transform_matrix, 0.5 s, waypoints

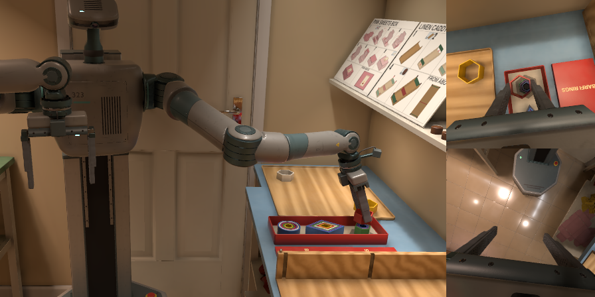R 510 -115 274, 0 0 -100, 0 100 0, 128. L 492 789 69, 9 34 -94, 96 -27 0, 53. Base. Camera 1619 -95 694, -90 32 -30, 32 95 4
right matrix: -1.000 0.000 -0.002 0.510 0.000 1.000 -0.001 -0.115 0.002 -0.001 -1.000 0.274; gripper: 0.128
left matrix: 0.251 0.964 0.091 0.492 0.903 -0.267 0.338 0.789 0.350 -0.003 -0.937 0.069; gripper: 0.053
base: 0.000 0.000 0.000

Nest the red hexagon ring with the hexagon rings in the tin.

right matrix: -1.000 0.000 -0.001 0.510 0.000 1.000 0.000 -0.114 0.001 0.000 -1.000 0.274
left matrix: 0.244 0.966 0.090 0.506 0.906 -0.260 0.333 0.782 0.345 0.001 -0.939 0.068; gripper: 0.047
